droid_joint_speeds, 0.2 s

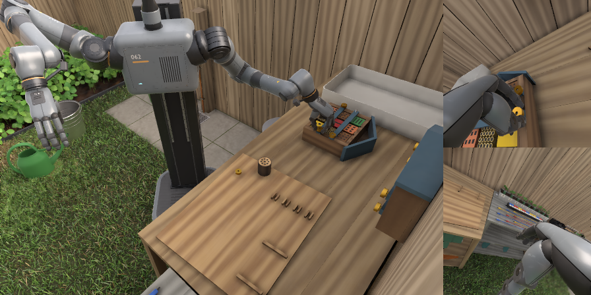R joints 51 126 -34 143 108 -46 28, 450 -260 354, 0 1 -100, 94 34 0, 96, tips 17 -13 122, 29 106 123, 6 107 125, -18 107 121. L joints -39 20 41 128 18 -77 41, 212 624 99, 0 -1 -100, -39 -92 1, 15, tips 17 -30 123, 25 -60 125, 6 -63 124, -13 -41 63. Torso joints 662. Base. Camera 1196 232 946, -73 -1 -68, 3 100 -5

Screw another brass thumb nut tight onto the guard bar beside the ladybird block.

[0.00, 0.00, 0.01, 0.00, 0.00, 0.00, 0.01, 0.00, 0.000, 0.000, 0.000, 0.000, 0.000, 0.000, 0.000, 0.000, 0.000, 0.000, 0.000, 0.000, -0.55, 0.36, 0.35, -0.15, 1.78, 0.84, -1.97, 1.00, 0.000, 0.000, 0.000, 0.000, 0.000, 0.000, 0.000, 0.000, 0.000, 0.000, 0.000, -0.009, 0.000, 0.000, 0.000, 0.00]
